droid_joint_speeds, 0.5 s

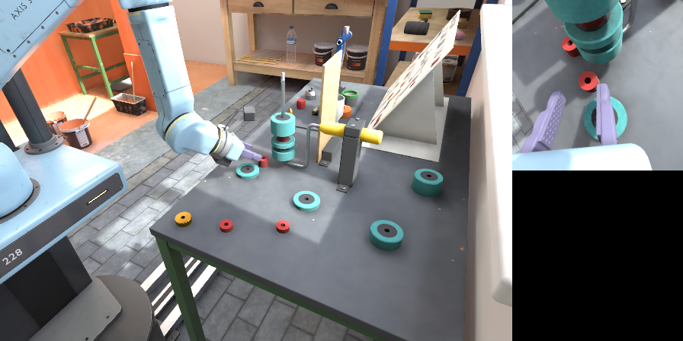R joints -50 49 -7 128 150 60 -8, 430 391 43, 47 65 -60, 81 -59 0, 40. Torso joints 468. Camera 759 -153 452, -42 70 -58, 87 48 -5

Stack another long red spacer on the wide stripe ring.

[0.00, 0.15, 0.01, -0.19, 0.03, -0.05, 0.03, 0.45, 0.000]
